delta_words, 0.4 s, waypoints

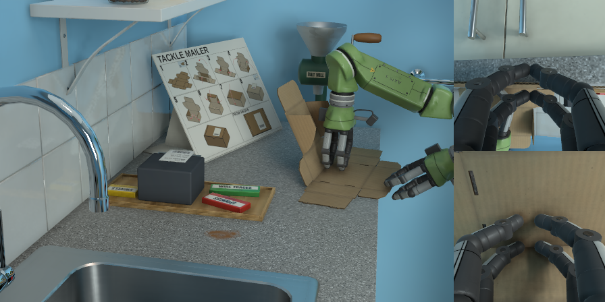R 279 515 1543, -2 100 1, -39 0 -92, 12, tips 19 -14 146, 18 14 146, -18 14 147, -18 -14 147. L 390 526 1400, -75 57 32, -39 -1 -92, 0, tips 18 6 146, 18 -6 146, -18 -6 146, -18 7 146. Base. Camera 532, 0 30 95, 100 -1 0

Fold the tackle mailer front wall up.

R right 1 down 9 near 1 tipaway 0 open 5t500499501i500503502m500500500r500499500 L left 19 up 3 away 6 tipaway 0t500498499i500504498m500503498r500497498 B500500500
